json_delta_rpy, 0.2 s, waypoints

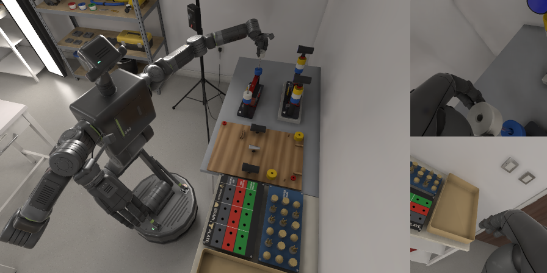R 380 -305 450, 0 0 -100, 100 0 0, 96, tips 15 -12 123, 21 106 124, 4 106 125, -13 107 122, -28 104 102. L 301 843 269, 2 0 -100, -7 -100 -1, 38, tips 16 -18 124, 24 -72 125, 5 -70 125, -10 -43 56, -22 -41 51. Base. Camera 743 -402 1126, -36 50 -79, 84 54 -5

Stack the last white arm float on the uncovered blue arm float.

{"right": {"position": {"x": 0.2, "y": -0.2, "z": -0.1}, "rotation": {"roll": 0.1, "pitch": 0.0, "yaw": 0.0}}, "left": {"position": {"x": 0.2, "y": -0.2, "z": -8.4}, "rotation": {"roll": -0.1, "pitch": 0.0, "yaw": 0.0}, "grip": 0.24, "thumb": {"thumb_x": 1.3, "thumb_y": -25.9, "thumb_z": -6.0}, "index": {"index_x": -1.5, "index_y": 13.8, "index_z": -3.1}, "middle": {"middle_x": 0.0, "middle_y": 11.5, "middle_z": -3.9}, "ring": {"ring_x": -0.1, "ring_y": -0.2, "ring_z": -0.4}, "little": {"little_x": 0.7, "little_y": 0.8, "little_z": 0.8}}}
